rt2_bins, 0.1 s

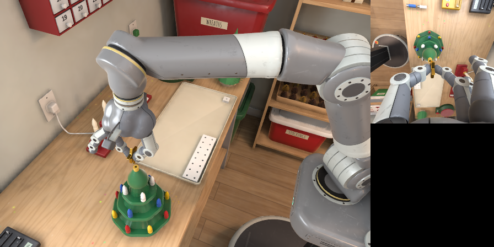R 603 266 334, 7 0 -100, 100 2 7, 3, tips 0 -14 176, 30 95 176, 0 12 178, -30 95 176. Camera 322 626 896, 26 -65 -72, -92 -40 3

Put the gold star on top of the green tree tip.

0 128 127 125 128 128 128 255 128 128 128 128 128 128 128 128 128 128 128 128
